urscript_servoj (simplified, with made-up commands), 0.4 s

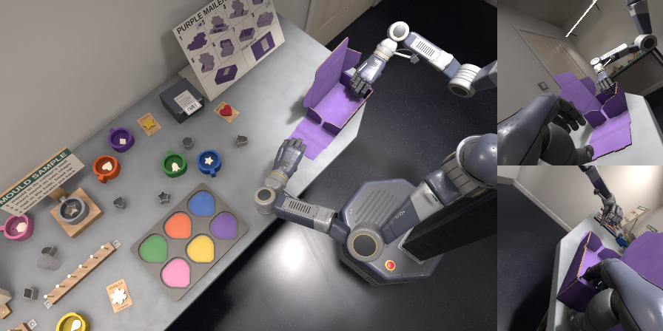R joints 35 30 -42 79 68 -92 -77, 460 -101 25, 0 20 -98, -1 98 20, 28, tips 15 25 124, 21 68 125, 4 68 125, -12 69 122, -27 70 109. L joints 67 55 -79 50 137 -92 -106, 478 290 80, 16 -67 -72, -15 71 -69, 32, tips 15 -24 124, 21 -70 125, 4 -70 125, -12 -71 122, -27 -73 109. Torso joints 573. Base. Camera 270 804 1183, 26 -31 -92, -76 -65 1
right: servoj([0.6069, 0.5318, -0.7402, 1.3770, 1.1952, -1.6067, -1.3385])
right: rq_move(181)
right: set_thumb([0.015, 0.025, 0.124])
right: set_index([0.021, 0.068, 0.125])
right: set_middle([0.004, 0.068, 0.125])
right: set_ring([-0.012, 0.069, 0.122])
right: set_little([-0.027, 0.070, 0.109])
left: servoj([1.1763, 0.9649, -1.3846, 0.8644, 2.3826, -1.5979, -1.8474])
left: rq_move(171)
left: set_thumb([0.015, -0.024, 0.124])
left: set_index([0.021, -0.070, 0.125])
left: set_middle([0.004, -0.070, 0.125])
left: set_ring([-0.012, -0.071, 0.122])
left: set_little([-0.027, -0.073, 0.109])
set_torso([0.573])
set_base([0.000, 0.000, 0.0000])

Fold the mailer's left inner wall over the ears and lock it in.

right: servoj([0.6091, 0.5297, -0.7403, 1.3800, 1.1947, -1.6091, -1.3380])
right: rq_move(180)
left: servoj([1.1410, 0.9758, -1.3739, 0.7988, 2.3937, -1.6428, -1.8652])
left: rq_move(170)
left: set_thumb([0.015, -0.023, 0.125])
set_torso([0.572])
set_base([0.000, 0.000, -0.0001])
